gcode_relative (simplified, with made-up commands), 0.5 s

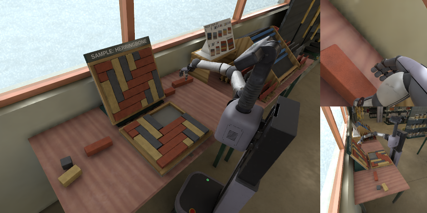R 571 -497 862, 0 0 -100, 92 -39 0, 58, tips 13 5 105, 17 76 105, 4 75 105, -10 76 103. Base. Camera 49 762 1720, 37 -65 -66, -84 -54 6

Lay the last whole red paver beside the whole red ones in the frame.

G91 G1 X0.4 Y0.3 Z-21.8 A0.0 B0.0 C0.0 S49.6
M100 (thumb) 0.0 2.9 -0.1
M100 (index) 0.9 -0.7 -0.1
M100 (middle) 0.0 -0.2 -1.0
